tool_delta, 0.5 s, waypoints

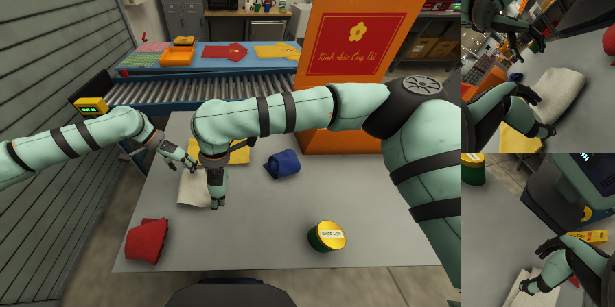R -23 384 194, 3 93 35, -11 35 -93, 55, tips 13 6 104, 17 73 105, 3 73 105. L -157 427 287, 7 100 -1, -98 8 17, 50, tips 13 -8 105, 17 -70 105, 4 -72 105. Base. Head 0 36. Camera 474, 0 77 64, 100 0 0

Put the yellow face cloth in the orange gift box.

R492440507478517563501t500500500i500500500m500500500 L515495481506499493500t500500500i500500500m500501500
